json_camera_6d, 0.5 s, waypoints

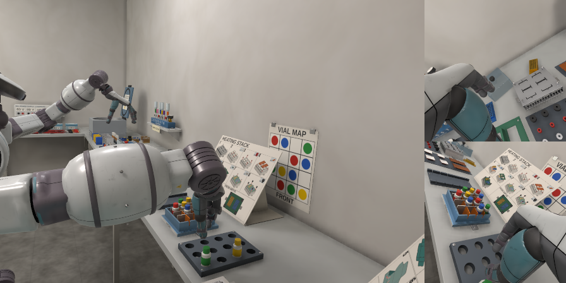R -16 231 763, -5 96 29, 30 -27 92, 13, tips 21 34 153, 23 81 155, 9 54 93. L -513 -118 1593, -5 99 16, -84 4 -55, 119, tips 22 14 152, 30 -130 154, 6 -130 154. Base. Camera 458, 5 -99 -16
{"right": {"position": [-0.016, 0.231, 0.763], "rotation": [-0.952, -0.131, 0.278, 0.304, -0.265, 0.915], "gripper": 0.013, "thumb": [0.021, 0.034, 0.153], "index": [0.023, 0.081, 0.155], "middle": [0.009, 0.054, 0.093]}, "left": {"position": [-0.513, -0.118, 1.593], "rotation": [0.546, 0.165, -0.822, -0.836, 0.044, -0.547], "gripper": 0.119, "thumb": [0.022, 0.014, 0.152], "index": [0.030, -0.130, 0.154], "middle": [0.006, -0.130, 0.154]}, "base": [0.000, 0.000, 0.000]}

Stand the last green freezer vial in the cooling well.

{"right": {"position": [-0.012, 0.247, 0.732], "rotation": [-0.951, -0.130, 0.279, 0.305, -0.266, 0.915], "gripper": 0.013, "thumb": [0.021, 0.034, 0.153], "index": [0.023, 0.081, 0.155], "middle": [0.009, 0.054, 0.093]}, "left": {"position": [-0.513, -0.118, 1.593], "rotation": [0.545, 0.165, -0.822, -0.836, 0.043, -0.547], "gripper": 0.119, "thumb": [0.022, 0.014, 0.152], "index": [0.030, -0.130, 0.154], "middle": [0.006, -0.130, 0.154]}, "base": [0.000, 0.000, 0.000]}
